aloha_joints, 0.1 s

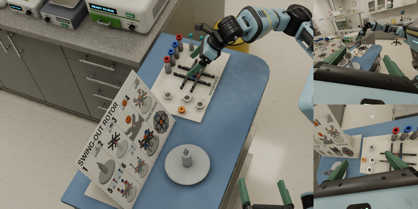R joints 103 76 -59 105 -104 70 43, 571 -447 1108, 68 6 -73, -17 -96 -23, 110. L joints 71 38 -13 120 115 -65 135, 426 116 1225, 6 -100 -7, -93 -3 -37, 110. Torso joints 427. Base. Camera 616 591 2296, 7 -59 -81, -99 4 -11
[1.234, 0.663, -0.225, 2.101, 2.001, -1.129, 2.361, 1.00, 1.797, 1.335, -1.035, 1.836, -1.821, 1.224, 0.759, 1.00, 0.427, 0.000, 0.000, 0.000]

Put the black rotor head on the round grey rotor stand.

[1.229, 0.664, -0.224, 2.101, 2.002, -1.129, 2.358, 1.00, 1.853, 1.336, -1.170, 1.801, -1.859, 1.227, 0.796, 1.00, 0.429, 0.000, 0.000, 0.000]
